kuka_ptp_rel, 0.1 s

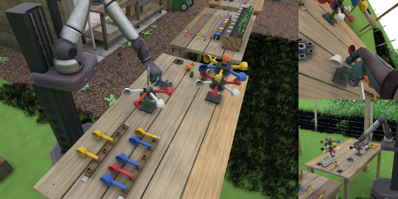R joints -67 45 -49 117 -12 10 60, 497 120 130, -2 -15 -99, 96 -29 3, 7, tips 14 36 124, 23 57 125, 6 58 125, -10 43 56, -22 42 51. Torso joints 687. Base. Camera 662 -798 827, -15 73 -66, 97 22 2

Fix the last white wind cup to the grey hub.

PTP_REL {A1 1.59, A2 -1.50, A3 0.98, A4 1.29, A5 0.23, A6 -2.62, A7 -0.28}
GRIP(0.0)
